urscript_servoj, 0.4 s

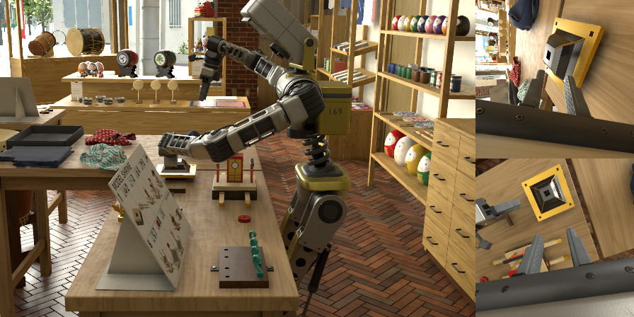R joints 119 69 -92 123 -81 98 -116, 383 -280 327, 25 -5 -97, -17 -98 0, 36. L joints 62 7 -80 63 -64 38 25, 492 -172 111, 0 -89 -46, 0 46 -89, 31. Torso joints 435. Base. Camera 329 1933 640, -4 -97 -24, -100 4 2
servoj([2.0798, 1.1997, -1.6140, 2.1476, -1.4169, 1.7190, -2.0213]) # right
rq_move(172) # right
servoj([1.0848, 0.1193, -1.3995, 1.1049, -1.1089, 0.6679, 0.4411]) # left
rq_move(184) # left
set_torso([0.435])
set_base([0.000, 0.000, 0.0000])

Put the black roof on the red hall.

servoj([2.0810, 1.2018, -1.6129, 2.1509, -1.4164, 1.7196, -2.0200]) # right
servoj([1.0824, 0.1225, -1.4002, 1.1125, -1.1108, 0.6615, 0.4425]) # left
set_base([-0.003, 0.000, -0.0009])
